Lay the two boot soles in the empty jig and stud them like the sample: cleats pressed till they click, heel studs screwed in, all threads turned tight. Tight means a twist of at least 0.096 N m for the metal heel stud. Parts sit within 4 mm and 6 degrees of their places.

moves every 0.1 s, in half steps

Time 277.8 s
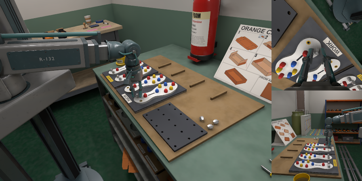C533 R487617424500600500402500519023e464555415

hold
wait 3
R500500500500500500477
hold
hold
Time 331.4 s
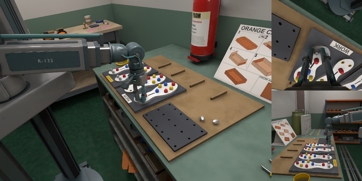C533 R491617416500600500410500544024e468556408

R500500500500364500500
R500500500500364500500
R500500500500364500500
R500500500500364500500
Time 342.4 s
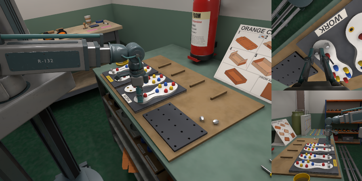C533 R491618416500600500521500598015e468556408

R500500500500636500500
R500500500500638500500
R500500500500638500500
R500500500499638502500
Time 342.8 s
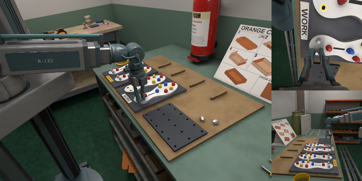C533 R491618416500600500585500552015e468556408

R500500500499638502500
R500500500500638500500
R500500500500616500500
R500500500500574500500
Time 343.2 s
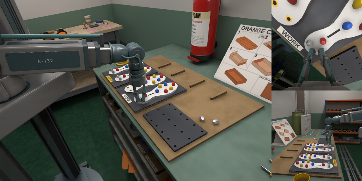C533 R491618416500600500598500482018e468556408

hold
hold
hold
hold
R500500500500500500510
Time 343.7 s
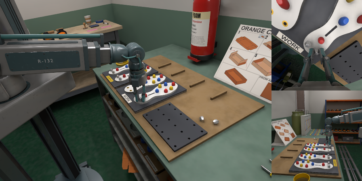C533 R491618416499600500596501474018e468556408

R500500500500500500506
hold
hold
R500498500
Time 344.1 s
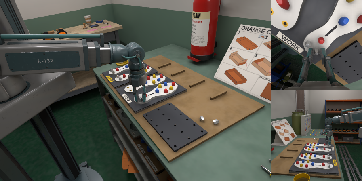C533 R491618416499600500596501474024e468556408

R500492500
R500482500
R500474500
R503470499501502498500
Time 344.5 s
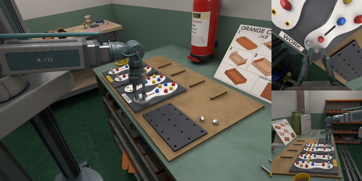C533 R491615416500600500596501474024e468554408

R514466493504506493500
R527466484510512488500
R545468475516518482500
R557474468521522478508
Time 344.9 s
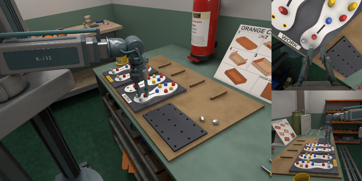C533 R496609413507600507594495466024e468550404

R566480464524526478500
R571486460525528476500
R573488457525530476500
R573490457525530476500
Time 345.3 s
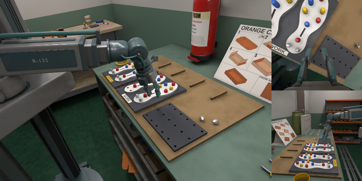C533 R508606406523596519586489450032e471549393

R576492457524530478500
R577496455523530476500
R580498454523530476500
R578498453523532476500
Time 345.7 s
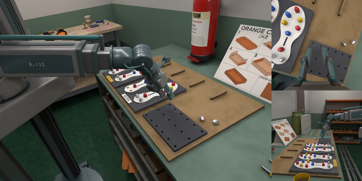C533 R522606399539588526574487434032e474551383

R581498453523532476500
R581502453523532476500
R582504451521532478500
R582506451521532478500
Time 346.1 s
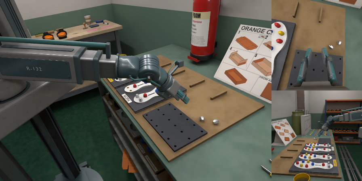C533 R536606390556578529558488419032e479556375

R584508448521532478500
R586512449521532478500
R586516449521534478500
R583522449520534480500
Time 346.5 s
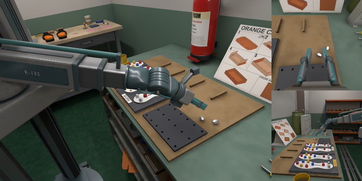C533 R551608381570566526540493409032e486563369

R577532452521532483500
R566536457516528487500
R547538471512520493500
R527532484
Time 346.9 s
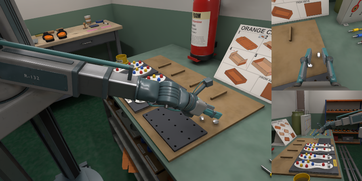C533 R562614375578559520525500403032e493572366

R512522493
hold
hold
hold
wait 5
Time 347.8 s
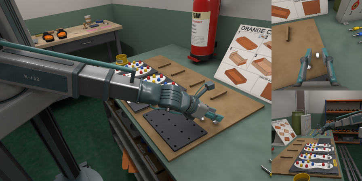C533 R562616374578559520525500403032e494575365

R497516498500502500500
R498532496
R498540496500502500500
R499534497
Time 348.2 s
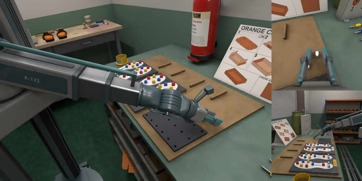C533 R562621374579559519524500403032e494578365

R498524499
R500516500
R500510500
hold
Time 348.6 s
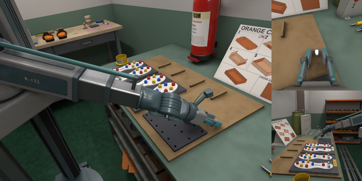C533 R562623374579559519523500403032e494581365

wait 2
R500502500500500500490
R500502500500500500490
R500502500500500500490
R500502500499500502490
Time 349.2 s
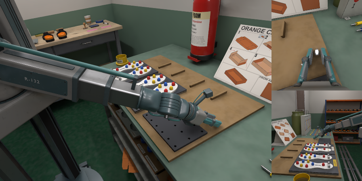C533 R562623374579558519523500403022e494581365

R500502500499500502478
hold
R501502498500500500500
hold
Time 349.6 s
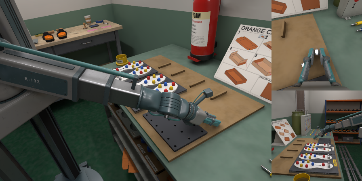C533 R562623374579559519524500403018e494581365

hold
hold
R500496500
R501488503
R498470513493492500500
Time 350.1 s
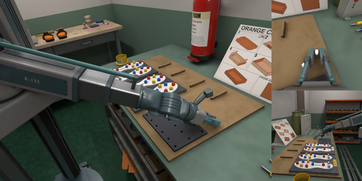C533 R562623374579559519523500403018e494581365

R492454531486482500500
R478448560473468504500
R460450586464454508500
R442460603456446512500
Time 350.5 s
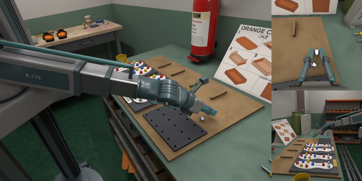C533 R559615382574563523539488409018e493572371

R430470607452444514500
R421480603450444515500
R414486599450444515500
R408490593449446517500
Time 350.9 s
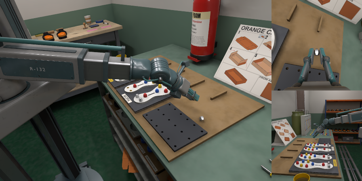C533 R546610401560576525567469433018e487562385

R402494589449446517500
R399496585446446517500
R395498580446446517500
R393500576444448516500
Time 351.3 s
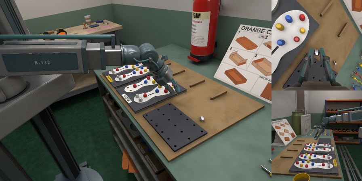C533 R531610414547587517585461465018e479555401

R391500572444448516500
R390502569441450517500
R388504565440450516500
R387506563439450513500
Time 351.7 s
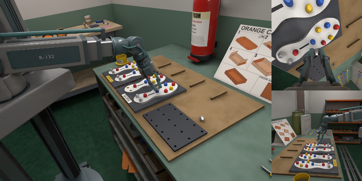C533 R510610428535594495593466511018e467553420

R385508559437450512500
R388508554437452512500
R391510550439454510500
R402512544442458508500
